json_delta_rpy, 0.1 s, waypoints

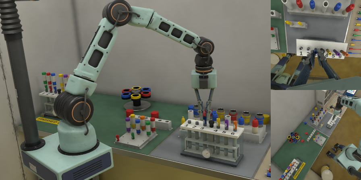R 510 -190 1045, 0 -1 -100, 59 -81 1, 11. Base. Camera -589 -1055 1640, 62 72 -32, 74 -67 -7

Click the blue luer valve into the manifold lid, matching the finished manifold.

{"arm": {"position": {"x": 0.0, "y": 0.0, "z": -2.0}, "rotation": {"roll": 0.3, "pitch": -0.3, "yaw": -0.1}, "grip": 0.16}, "base": {"forward": 0.1, "left": 0.1, "turn_left": 0.0}}
